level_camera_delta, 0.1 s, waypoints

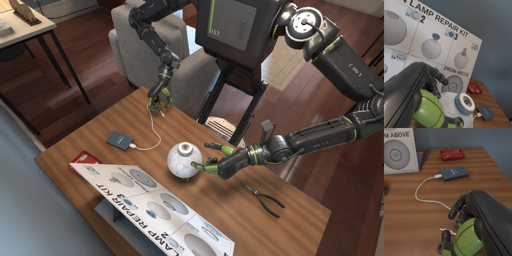R -96 665 584, 31 79 -52, -86 0 -51, 11, tips 17 29 106, 17 66 108, 6 44 74, -10 40 66, -21 39 60. L 54 534 296, -82 35 46, 51 8 86, 44, tips 15 -6 124, 15 -87 125, 6 -43 74, -10 -40 66, -21 -39 59. Base. Camera 699, 4 80 60, 100 -5 0

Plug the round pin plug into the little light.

R499502501500500500501t500500500i500500500m500500501r499500500l501500500 L499501500499499499500i500500500m500500500r500500500l500500500 B500500500
